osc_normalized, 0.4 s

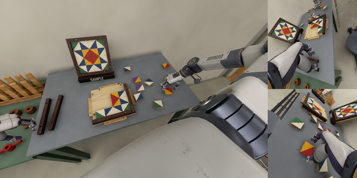R 346 -510 842, 0 0 -100, 54 84 0, 64, tips 15 8 124, 24 86 125, 6 86 125, -10 40 66, -22 40 60. L 479 270 961, 0 1 -100, -26 97 1, 38, tips 15 -20 125, 24 -74 125, 6 -73 125, -10 -40 66, -21 -39 59. Base. Head -35 52. Camera 111 -42 1433, 50 -35 -79, -57 -82 0

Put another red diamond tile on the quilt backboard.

[-0.006, 0.014, -0.098, 0.000, 0.000, 0.000, -0.32, 0.000, 0.000, 0.000, 0.000, 0.000, 0.000, 0.000, 0.000, 0.000, 0.000, 0.000, 0.000, 0.000, 0.000, 0.000, 0.000, 0.000, 0.000, 0.000, 0.000, 0.000, 0.21, 0.000, 0.000, 0.000, 0.000, 0.000, 0.000, 0.000, 0.000, 0.000, 0.000, 0.000, 0.000, 0.000, 0.000, 0.000, 0.000, 0.000, 0.000, 0.000, 0.000]
